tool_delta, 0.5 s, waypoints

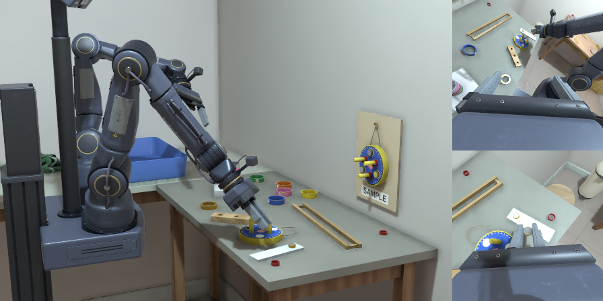R 95 501 1436, 62 74 -25, -37 0 -93, 18. L -113 291 1879, 30 60 -74, -69 -40 -60, 110. Base. Camera 579, 0 21 98, 100 1 0

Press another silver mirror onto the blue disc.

R500381478497500502482 L500500500500500500500 B500500500
